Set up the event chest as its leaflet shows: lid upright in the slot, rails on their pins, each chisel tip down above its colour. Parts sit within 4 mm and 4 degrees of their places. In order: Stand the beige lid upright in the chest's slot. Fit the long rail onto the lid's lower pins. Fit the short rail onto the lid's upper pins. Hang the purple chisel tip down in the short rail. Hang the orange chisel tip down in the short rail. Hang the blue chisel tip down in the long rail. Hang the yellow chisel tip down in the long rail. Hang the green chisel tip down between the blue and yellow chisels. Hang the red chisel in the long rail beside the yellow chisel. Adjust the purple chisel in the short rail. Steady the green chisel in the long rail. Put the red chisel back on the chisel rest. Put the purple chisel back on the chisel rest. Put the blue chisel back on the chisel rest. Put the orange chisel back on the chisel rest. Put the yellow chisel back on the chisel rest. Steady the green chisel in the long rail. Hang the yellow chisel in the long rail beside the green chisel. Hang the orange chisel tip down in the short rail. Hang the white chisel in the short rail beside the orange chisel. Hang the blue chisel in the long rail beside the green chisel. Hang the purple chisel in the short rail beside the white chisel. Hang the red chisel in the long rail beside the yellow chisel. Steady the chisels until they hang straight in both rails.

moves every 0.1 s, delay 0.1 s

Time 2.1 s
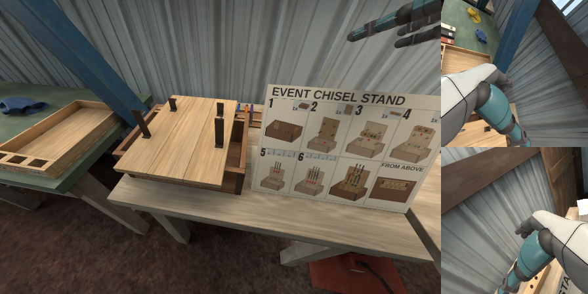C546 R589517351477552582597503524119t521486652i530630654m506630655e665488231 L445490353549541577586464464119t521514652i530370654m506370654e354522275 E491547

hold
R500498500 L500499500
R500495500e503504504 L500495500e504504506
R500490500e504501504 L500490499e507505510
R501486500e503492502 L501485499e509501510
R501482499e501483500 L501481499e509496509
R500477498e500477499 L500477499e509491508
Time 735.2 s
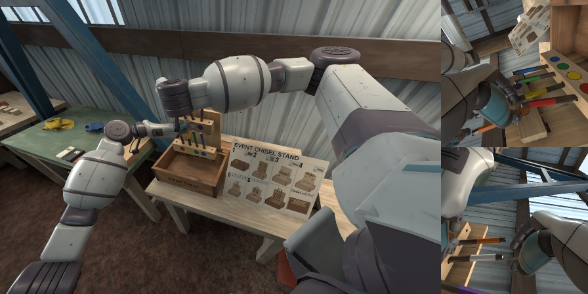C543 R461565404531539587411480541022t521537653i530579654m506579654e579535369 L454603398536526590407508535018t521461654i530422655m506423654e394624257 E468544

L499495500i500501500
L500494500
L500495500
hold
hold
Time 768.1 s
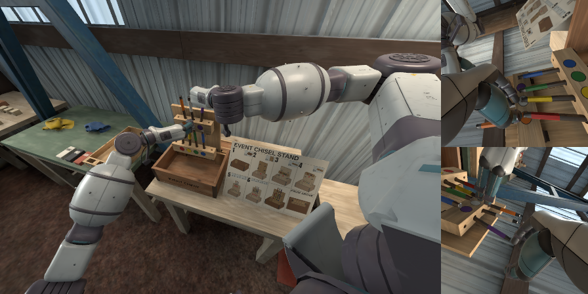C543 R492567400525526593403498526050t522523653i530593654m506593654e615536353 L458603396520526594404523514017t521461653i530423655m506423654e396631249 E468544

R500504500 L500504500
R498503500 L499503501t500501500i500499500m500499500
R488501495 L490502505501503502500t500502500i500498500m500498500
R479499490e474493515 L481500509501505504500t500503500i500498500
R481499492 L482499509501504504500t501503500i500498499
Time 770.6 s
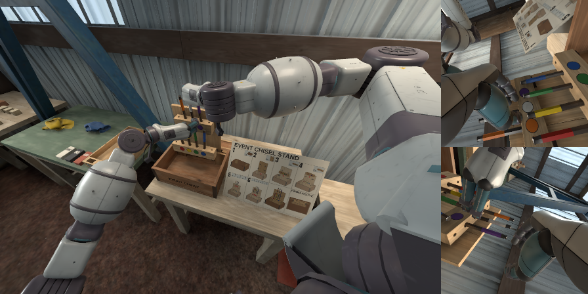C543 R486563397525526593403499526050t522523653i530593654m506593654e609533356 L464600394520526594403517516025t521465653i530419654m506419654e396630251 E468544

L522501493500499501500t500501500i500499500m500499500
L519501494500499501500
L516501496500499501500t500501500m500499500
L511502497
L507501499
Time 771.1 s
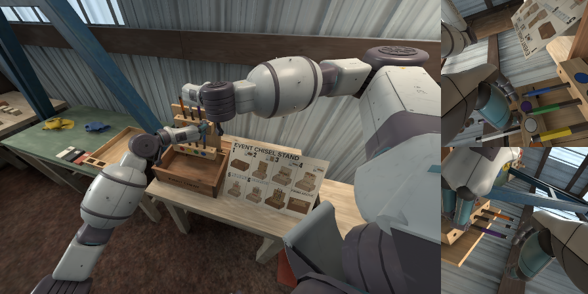C543 R486563397525526593403498526050t522523653i530593654m506593654e609533356 L474601391517527595402515514027t521466653i530418654m506418654e399632251 E468544

hold
L501501502
hold
hold
hold
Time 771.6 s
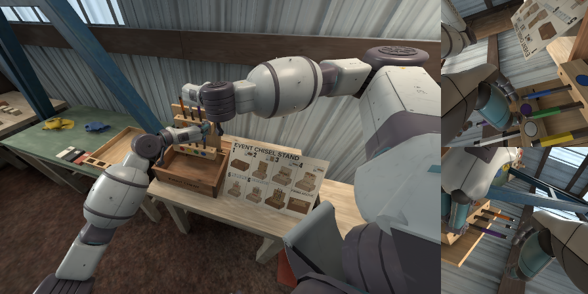C543 R486563397525526593403499526050t522523653i530593654m506593654e609533356 L475601391517527595402515514028t521466653i530418654m506418654e400632251 E468544

R499506500 L499502501501499501500
R498512499 L498504502501499502500
R498512499 L498505501
R500507500 L499504500500501501500t500498500m500502500
R507503503 L497503496500505500500t501500500m500499500
R514502506 L495502493499508499500t501495499i500501500m500501500
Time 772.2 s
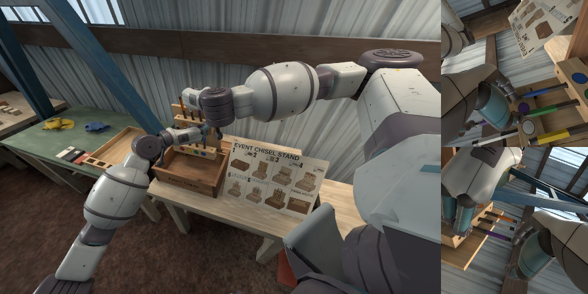C543 R485567397525526593403498526050t522523653i530593654m506593654e608535357 L475603392517526595402513513027t521466653i530418654m506418654e399632250 E468544

R517502508 L493501492499510499500t501489498i500506499m500503499
R515503508 L495501493499509500500t502483496i500510498m500506498
R509503506 L496501496500506500500t501485496i500509498m500506498e494495499
R503501503 Lt500493498m500504499
R500498501 L499498501t498514504i501493503m500497502
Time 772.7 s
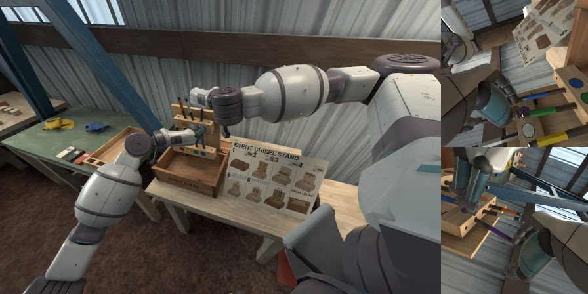C543 R491568400525526593403498526050t522523653i529593654m506593654e615537353 L473603388530526592405514527004t523450650i529427652m506423653e395630250 E468544

R500495500 L500494500i501490503
R500492500 L500491500t499512503i501490503
R500491500 L500491500i500498500
R500494500 L501495500i500502499
L500498500
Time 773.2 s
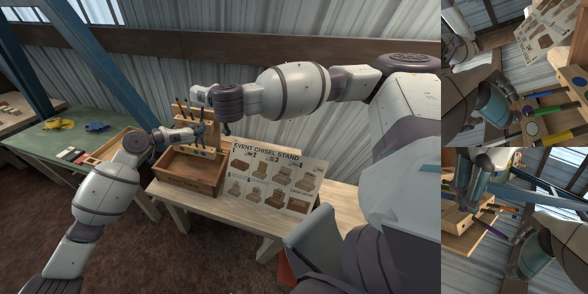C543 R491565400525526593403498526050t522523653i530593654m506593654e615536352 L472601388530526592405514527023t521463653i530418655m506421655e394629251 E468544

hold
hold
hold
L498499501
L495499503500499499500t500501500
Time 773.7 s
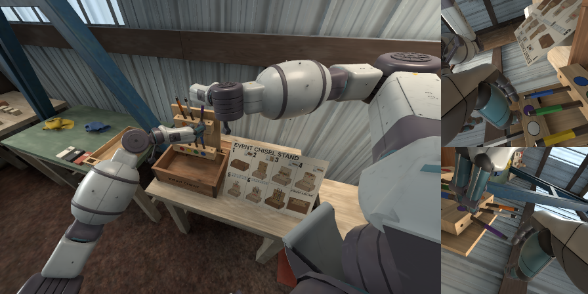C543 R491565400525526593403498526050t522523653i530593654m506593654e615536352 L472600388530526592405514527022t521463653i530420654m506421655e394628251 E468544

L490500505500498499500
L486502506499498499500
L482501508500498499500
L479501510500497499500i499499500m500499500
L478502511500497499500
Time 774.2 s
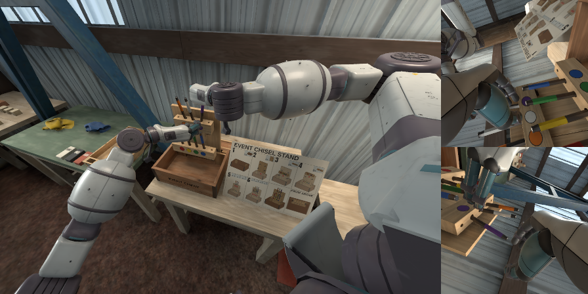C543 R491565400525526593403498526050t522523653i530593654m506593654e615536352 L466600391528526592404516524023t521464653i530420654m506420655e394628251 E468544

L477503511499497499500
L478502510499497499500
L479502510500496499500t500501500m500499500
L482501509500497499500
L485502507500498499500
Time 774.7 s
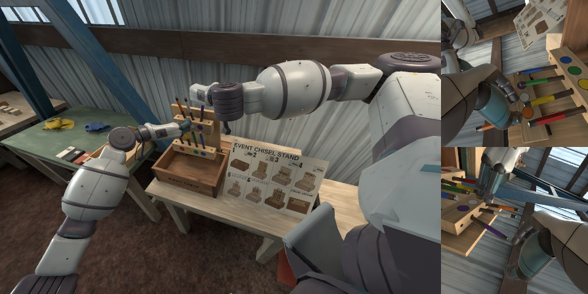C543 R491565400525526593403498526050t522523653i530593654m506593654e615536352 L455601397523526594403518519025t521465653i529419654m506419655e393627251 E468544

L490501505500498500500
L494501503
L497501502500499500500
L499501500
L501502500
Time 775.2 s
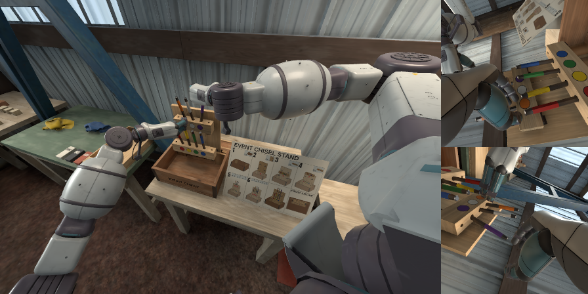C543 R491565400525526593403498526050t522523653i530593654m506593654e615536353 L450602399521526594403519517025t521465653i529419654m506419655e392627251 E468544

hold
hold
hold
L500499499500498500500
L500498498500496500500
L501499497500494499500
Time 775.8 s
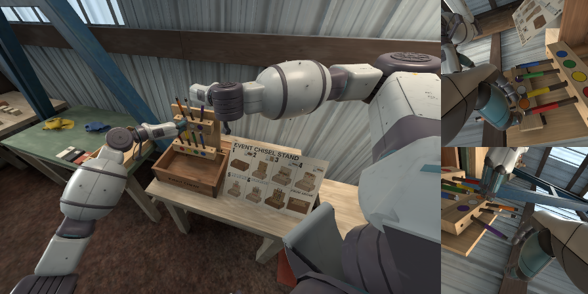C543 R491565400525526593403498526050t522523653i530593654m506593654e615536352 L451602399520526594403519515025t521465653i529419654m506419655e392627251 E468544

L501500497500492499500
L501501496500490499500
L501499496500489500500e496504490
Re500496500 L501500496500491500500
L501500498500493499500
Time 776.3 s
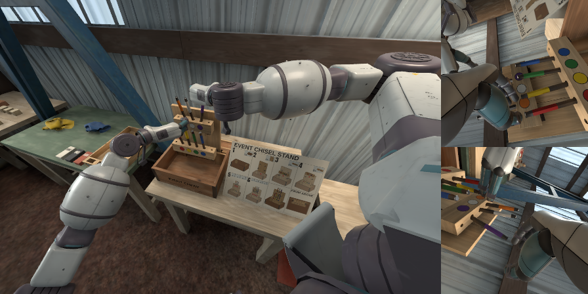C543 R491565400525526593403498526050t522523653i530593654m506593654e615536352 L450602397505527596402519499025t521465653i529419654m506419655e392629247 E468544

L501500499
L501502499500498500500
hold
hold
hold
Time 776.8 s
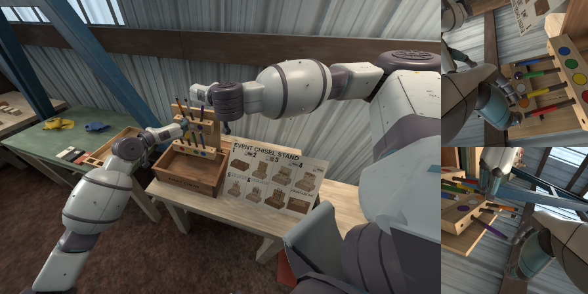C543 R491565400525526593403498526050t522523653i530593654m506593654e615535352 L450602396500527596402520494025t521465653i529419654m506419655e393631245 E468544

L500502501
L501503501
L501504501
L501504500500501500500t501498500i500501500m500502500
L504503499501506501500t501497500m500501500
L507501499501511503500t501493498i500503499m500502499
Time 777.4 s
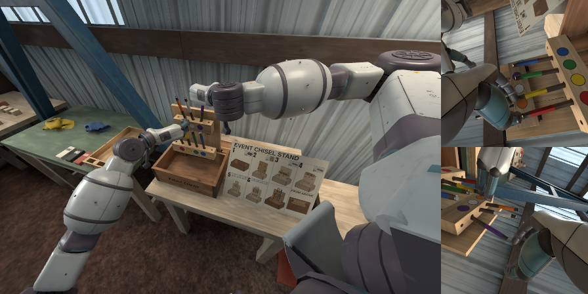C543 R491565400525526593403498526050t522523653i530593654m506593654e615535352 L451604397501526596402520495024t521464653i529420654m506420655e393631245 E468544

L509501500501513503500t501489497i500507498m500504498
L509501500500514501500t501488497i500508498m500504499
L510502500499514499500t502485496i500509498m500505499
L509502500499514499500t502486495i500509497m500505498
L507502501499509499500t501491497i500506498m500505499
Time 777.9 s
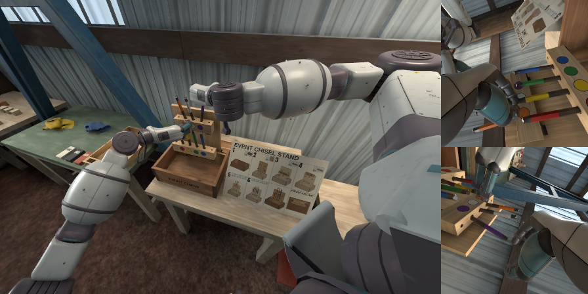C543 R491565400525526593403499526050t522523653i530593654m506593654e615535353 L456603396523525594403518518000t523447649i529430652m506425653e391627249 E468544

Lt500498500i501503500m500502500
Lt499505502i501498501m500498501
L499500500t499515504i501493503m500495502
L499498500t499513504i501492503m500496502
L499495501i501493503
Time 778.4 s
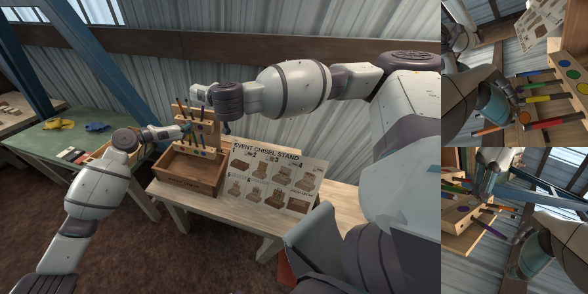C543 R491565400525526593403499526050t522523653i530593654m506593654e615535353 L458603396528526592405519524009t522455651i530426654m506425653e392627252 E468544

L500493501i500496501
L500492500i500501499
hold
Li500503499
hold
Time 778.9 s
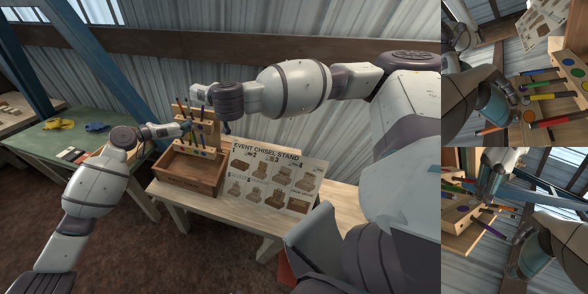C543 R491565400525526593403498526050t522523653i530593654m506593654e615535353 L458601396528526592405519523016t522460653i530423654m506424654e391625252 E468544

L500500500
Lt500502500i500499500m500498500
L497499500
L492499500i500498500
L485500501500499501500t500502500i500498500m500499500
L480502501m500498500
L476503502501498501500t500502500i500498500m500498500
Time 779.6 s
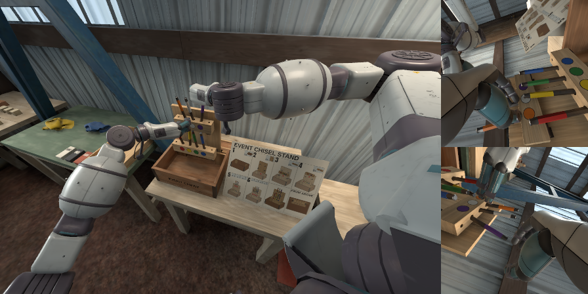C543 R491565400525526593403498526050t522523653i530593654m506593654e615535352 L455600396527526593404519523020t521462653i530422654m506422654e390625252 E468544

L475503502500498501500
L476503501500498501500t500502500i500497500m500498500e491496495
L478501501e491495495
L482502501500499501500t500503500i499497500m500497500
L487501501
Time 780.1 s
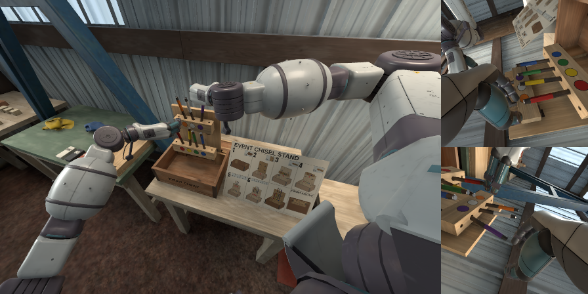C543 R491565400525526593403498526050t522523653i530593654m506593654e615535352 L443602397525526593404517521025t521465653i530419654m506419654e387623249 E468544

L494502501i500499500
L499503500500499500500
hold
hold
hold
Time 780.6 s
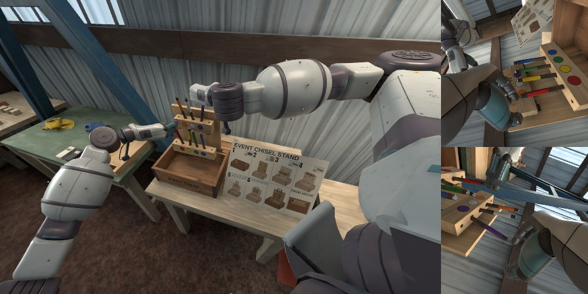C543 R491565400525526593403498526050t522523653i530593654m506593654e615535352 L439602397523526594403516519029t521467653i530417654m506417654e386623248 E468544

hold
L499503500
L499505500
L499505500
L500504500
hold
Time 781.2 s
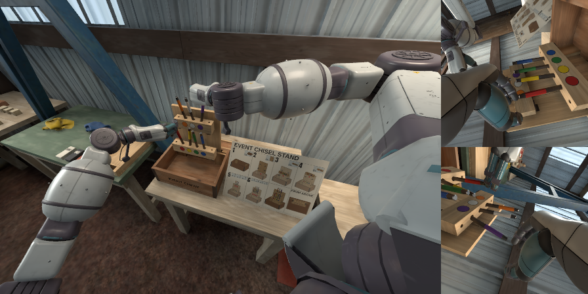C543 R491565400525526593403498526050t522523653i530593654m506593654e615535352 L439604397523526594403516519029t521467653i530417654m506417654e386624248 E468544

L501502500
L503500504
L506500507
L508499509i500500501
L509500509
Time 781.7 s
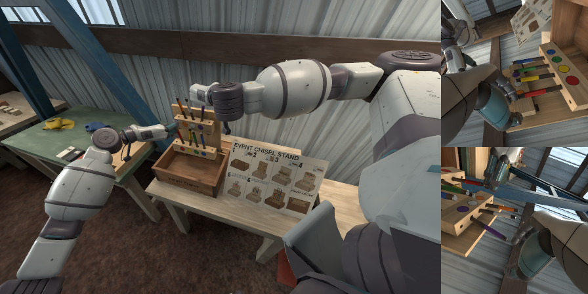C543 R491565400525526593403499526050t522523653i530593654m506593654e615535353 L440604398523526594403516520029t521467653i530417654m506417654e387624250 E468544

L509500505
L510501501
L512502497
L513503496
L509503497
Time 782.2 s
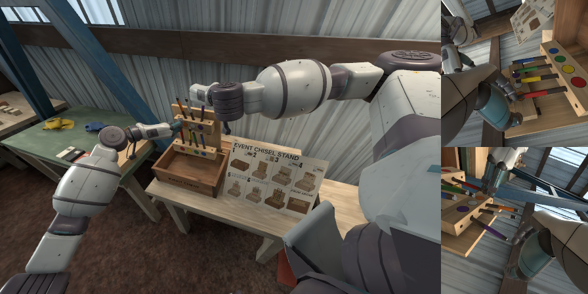C543 R491565400525526593403498526050t522523653i530593654m506593654e615535353 L445604400523526594403516519029t521467653i529417655m506417654e389624252 E468544

Li501500499
L500501501
L499499501
L499497500
L499495500
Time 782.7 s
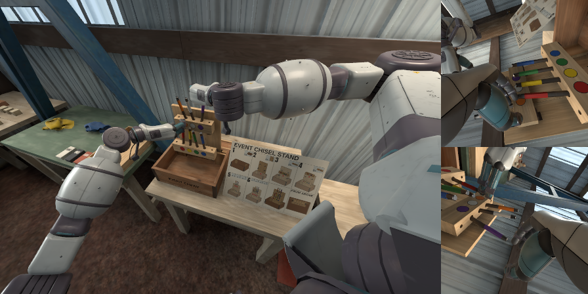C543 R491565400525526593403498526050t522523653i530593654m506593654e615535352 L448604399523526594403516519030t521467653i530416654m506417654e390625251 E468544

L500493500
L500492500
hold
hold
L500500500
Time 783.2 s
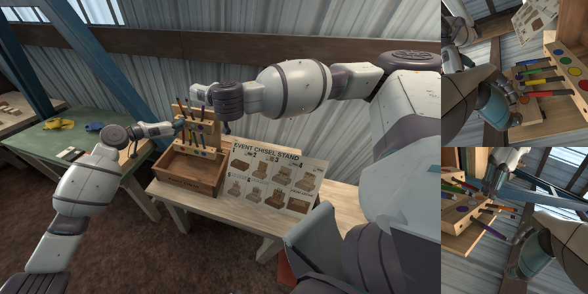C543 R491564400525526593403498526050t522523653i530593654m506593654e615535352 L447601399523526594403516519030t521467653i530417654m506417654e389624252 E468544

hold
Rt500502500i500499500m500499500 Lt500498500m500501500
R497497500t500504500 L502497499500501500500t500495500i499504500m500505500
R493495500500501501500 L505495497t500495500
R487495501i500498500m500497500 L509495495500502500500i500504500m500504500
R482498502501501502500t500502500i500499500m500499500 L513498493500502500500i501500500m500501500
R477500502501501503500t500503500i500498500m500499500 L516499492500503500500t501494498i500503499m500502499e500501499
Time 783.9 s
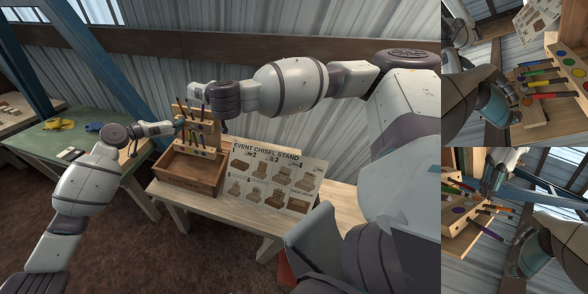C543 R489563400525527593404498527045t522526653i530592654m506591654e612534354 L449599398524526593403516521020t521462653i530421654m506422654e388623252 E468544

R473502502501502504500i500498500m500498500 L519501491500503500500t500499500i500502500m500501500e500502498
R470502502501502504500t500502500i500496500m500495500 L521501490500504499500t500497499m500501500e502503498
R469502502501502504500t500503500i500496500 L522501489500504499500t500495499i500503500m500502500
R469501502501501504500i500496500m500496500 L522500489500504499500t500502500i500500501m500500501
R469502502501501503500i500499500m500499500e465499513 L522501488500504500500t500506501i500497500m500497500
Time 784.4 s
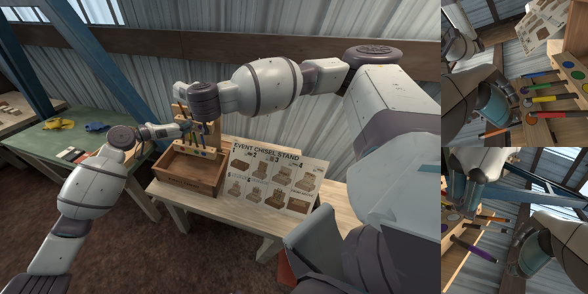C543 R476563401527527593405491530037t522530653i530587654m506586654e597534362 L459599393530526592405517526014t522458652i530423654m506424654e390624251 E468544

R471502502502501503500t500503499i500499500m500499500e466499512 L521502489500504500500
R474501501502502503500t499502500i500498500m500497500e470500510 L519501491500503500500i500498500
R478502501501501503500t499504500i500496500m500496500e476502507 L516502492500503499500
R483500502501501503500i500496500m500495500 L513500494
R489502501t500503500i500496500 L508502496500502500500
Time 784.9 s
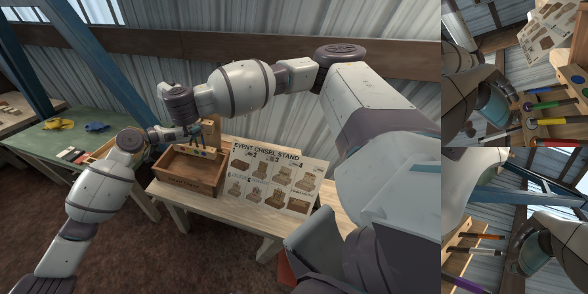C543 R462564402528526592407485532029t521534653i530584654m506582654e581534368 L470600388535526590407517531022t521463653i530420655m506421654e392627251 E468544

R494504500t500502500i500499500m500499500 L505503498
R498504500t500501500 L502504499
R500506500i500499500m500499500 L501506499
R501505500t500502500i500498500 L500505500
Rt500501500i500501500m501500500
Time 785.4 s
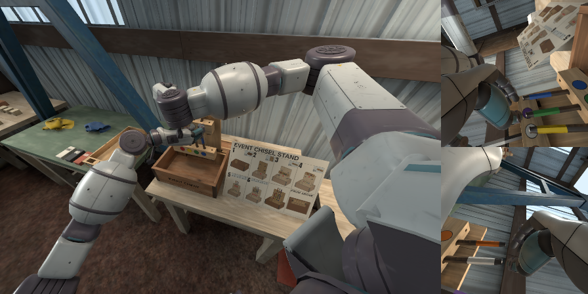C543 R458566403528526592407484533023t521536653i530581654m506580654e577535369 L472602386537526590407517533022t521463653i530421655m506421654e393628250 E468544

R500500500t500499500i500499500m500501500
Rt500499500 L500500500
Ri500499500
R500501500500499500500 L500500500500500501500
R501502499499497499500 L500501501501500502500
L500501501501500502500
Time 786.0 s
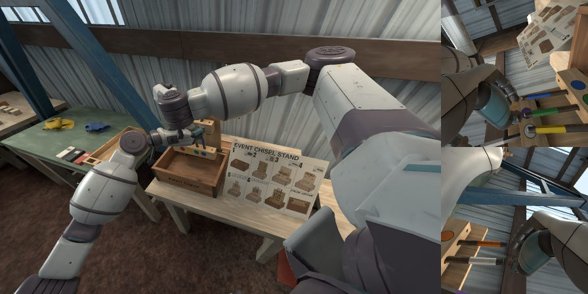C543 R458567403527526593407484532023t521537653i530579654m506580654e577536369 L472602387536526590407517533022t521463653i530421655m506421654e393628250 E468544

R501501500 L501501501
hold
R499501500
hold
hold
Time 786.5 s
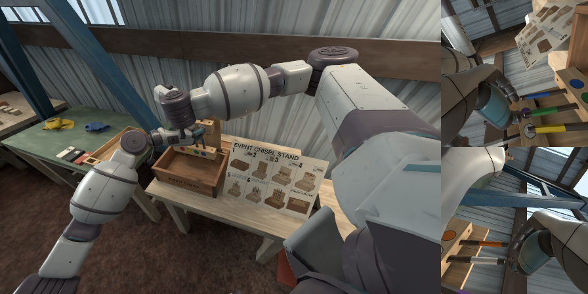C543 R459567403525527593406485530023t521537653i530579654m506580654e579536369 L472603387536526590407515533022t521463653i530421655m506421654e393628251 E468544

hold
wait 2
R500503500 L500503500
R501506501 L500506500
L500505500499500499500
R502502501 L501502502
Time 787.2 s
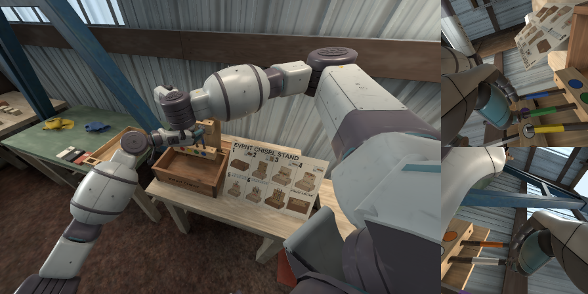C543 R459569403525527593406485530023t521537653i530579654m506580654e579536369 L472604387536525590407515533022t521463653i530421655m506421654e393628250 E468544

R511501506500502500500 L504501510499497500500
R519500511500503501500e517499496 L506500518500495500500
R520500511500503501500m500499500 L507500518
R514501508 L505501512500498500500
R506501504500501500500i501499500 L502501506
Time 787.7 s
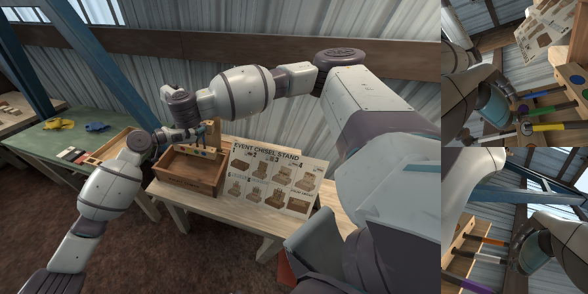C543 R464568405528526592407484533023t521537653i530580655m506580654e584536368 L474603392532526591406516529022t521463653i530421655m506421654e395628254 E468544

hold
L499501501
R499501500t502500500i500499500
R496501499 L499501497t501501501
R493501497 L498501493
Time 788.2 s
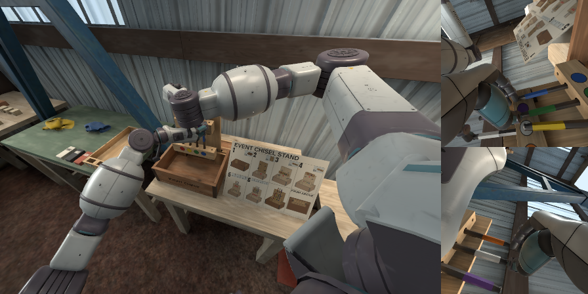C543 R466568406529526592407483534022t521537653i530579655m506579654e584536368 L474603393532526591405516528022t521463653i530420655m506421654e396628254 E468544

R492501497 L497501493
R494501498 L497501496t502500500
Rt501499500 L499500498
R500500501 L500499500
R501496501 L501496500t502500500
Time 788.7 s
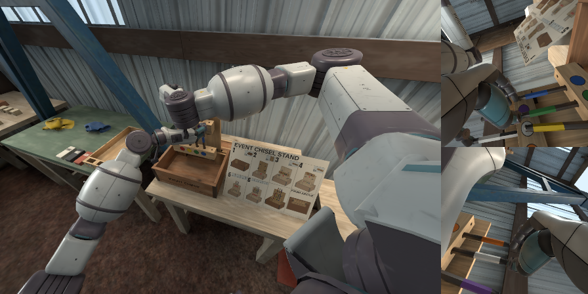C543 R463568405529526592407484534022t521537653i530579655m506579654e582536368 L473603391532526591405516528023t521464654i530420655m506421654e395628252 E468544

R500494500 L500494501
R500494500 L500494500t500499500
Ri500501500
Rt499500500 Lt499500500
hold
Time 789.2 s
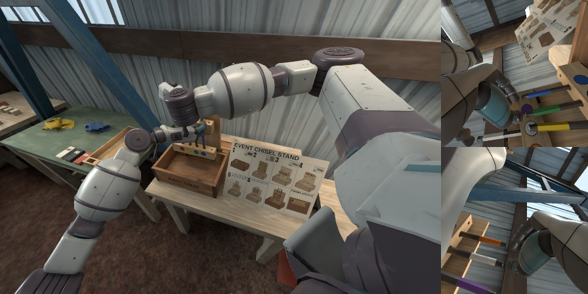C543 R463566405529526592407484534022t522536653i530579655m506579654e582536368 L473601390532526591405516528022t522463654i530420655m506421654e394627253 E468544

hold
hold
R503499499t500498500i500502500m500502500
R507498499500499499500m500503500
R514497498499499498500t500497500i500503500m500504500e516495495
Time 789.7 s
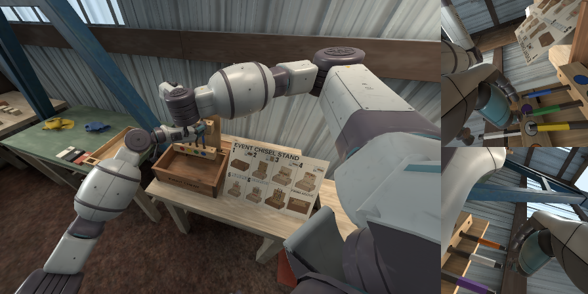C543 R464566404529526592407484534025t521535653i530580655m506580654e583536368 L474601390532526591405516528022t522464654i530420655m506421654e394627253 E468544

R519499497499498497500t500499500m500502500e522495493
R525500496499498497500t500496500i500504500m500504500e528497490
R528501496499498496500t500498500i500502500m500501500e532499488
R530500496499498496500t500495500i500504500m500504500e534499486
R530501496498498495500t500498500i500501500m500501500 L500501500
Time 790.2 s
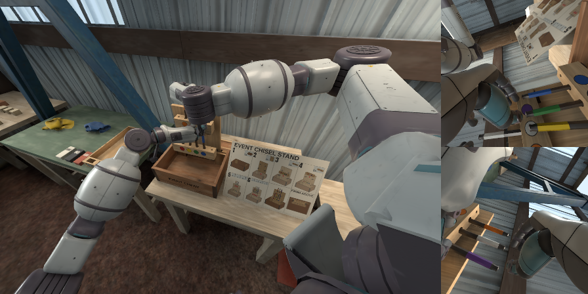C543 R475565403527526593405489530033t521532653i530585655m506584654e594534364 L473601391532526591405516528022t522464654i530420655m506421654e394627253 E468544

R529502496498498495500t500496500i500504500m500504500
R527500496499498496500t500499500i500501500m500502500
R524500497499498497500t501496500i500504500m500505500
R521501497499498497500t501498500i500501500m500501500
R514500498499499498500t500495500i500504500m500504500
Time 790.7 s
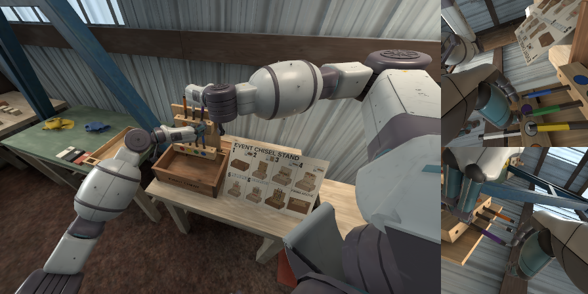C543 R489565400524526593404497526043t521527653i530589655m506590654e613535354 L473601390532526591405516528022t522464654i530420655m506421654e394627253 E468544

R508502499i500504500
R503502500m500503500
R501504501
hold
hold
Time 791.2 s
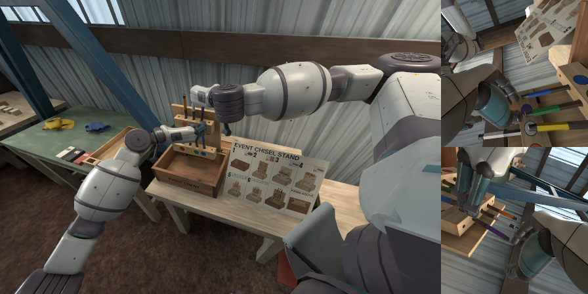C543 R492566400525527593403498526050t521523653i530593655m506593654e616536352 L474601390532526591405516528022t522464654i530420655m506421654e394627253 E468544

hold
L500502499
L499504499
L499505499
L500504500
L501503500
